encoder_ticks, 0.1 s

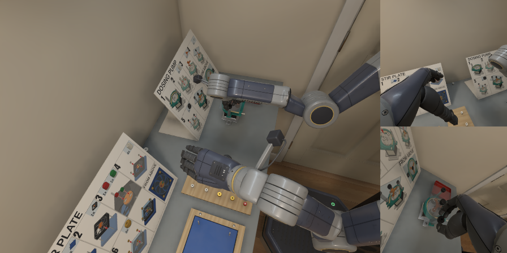R joints -32 56 31 46 -61 -109 105, 561 -144 934, 0 0 -100, -23 -97 0, 20, tips 15 29 124, 23 64 126, 6 64 125, -10 41 66, -22 39 59. L joints 12 25 6 116 31 -88 9, 523 194 1107, 30 -47 -83, -95 -11 -29, 96, tips 15 12 123, 21 -106 124, 4 -106 125, -13 -107 122, -28 -104 102. Torso joints 654. Base. Camera 416 454 1635, 30 -51 -81, -92 -38 -9
1682,2681,2403,2568,1351,808,3248,20,15,29,124,23,64,126,6,64,125,-10,41,66,-22,39,59,2184,2333,2112,3369,2400,1049,2151,96,15,12,123,21,-106,124,4,-106,125,-13,-107,122,-28,-104,102,654,0,0,2048

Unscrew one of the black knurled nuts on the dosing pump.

1678,2672,2399,2582,1352,813,3230,11,15,33,124,23,58,126,6,59,125,-10,41,65,-21,39,59,2184,2333,2112,3369,2401,1049,2151,96,15,12,123,21,-106,124,4,-106,125,-13,-107,122,-28,-104,102,654,0,0,2048
